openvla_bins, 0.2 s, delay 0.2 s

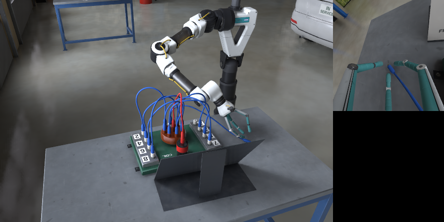R 408 115 1415, 63 76 16, -74 53 42, 38, tips 0 -26 199, 22 12 199, -22 12 199. Base. Camera 935, -1 -84 -54

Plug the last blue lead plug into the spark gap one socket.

126 138 136 128 128 128 36 128 132 127 122 125 126 133 125 126 128 128 128
